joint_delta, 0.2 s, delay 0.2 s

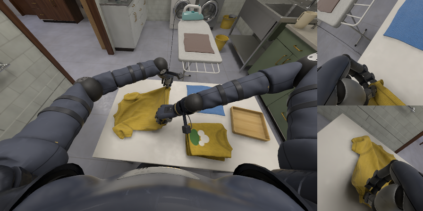R joints 95 37 -125 128 52 -26 30, 350 -24 106, 0 3 -100, 18 98 3, 0, tips 17 44 122, 21 59 126, 4 57 125, -13 52 122, -28 54 110. L joints 71 10 -82 73 54 -65 36, 600 -58 110, -12 7 -99, -85 50 14, 0, tips 17 -46 121, 23 -58 126, 4 -55 124, -13 -52 122, -28 -54 110. Torso joints 733. Base. Head 0 57. Camera 120 0 631, 54 0 -84, 0 -100 0

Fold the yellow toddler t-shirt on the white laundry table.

R471534465488469519467500t501521490i499482493m500492497r500501500l500500500 L471448489436478535504500t502482491i497517493m501504498r500499500l500500500 T501 B500500500 E499500
